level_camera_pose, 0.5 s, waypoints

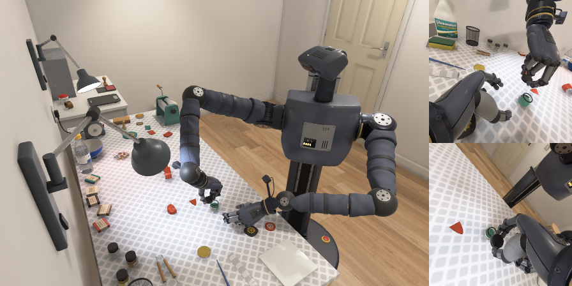R -24 790 869, 0 100 0, 69 0 72, 29, tips 15 23 124, 24 68 125, 7 67 125, -10 42 56, -22 41 51. L 70 823 827, -56 59 58, 72 0 69, 60, tips 15 -9 124, 24 -84 126, 7 -84 125, -10 -40 66, -21 -39 60. Camera 883, 0 52 86, 100 0 0
R494698467500600500569500572029t500500500i500500500m500500500r500500500l500500500 L517706457444559558572500569060t500500500i500500500m500500500r500500500l500500500

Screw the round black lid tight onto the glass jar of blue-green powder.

R498698474500600500543500590014t501510498i499495499m499496498 L505713471444559558572500570060
